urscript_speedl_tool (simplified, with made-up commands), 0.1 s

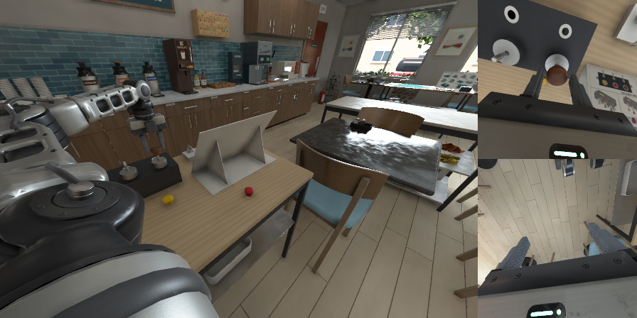R 373 34 -97, 0 100 0, -67 0 74, 110. L -327 296 548, 0 100 0, 73 0 68, 46. Base. Head 48 32. Camera 479, 0 54 84, 100 0 0

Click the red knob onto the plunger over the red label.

right: speedl(in_tool([0.000, 0.000, 0.000, 0.00, 0.00, 0.00]), a=5)
right: rq_move(0)
left: speedl(in_tool([-0.074, 0.002, -0.103, 0.00, 0.00, 0.00]), a=5)
left: rq_move(148)
set_base([0.000, 0.000, 0.00])
set_head([0.00, 0.00])
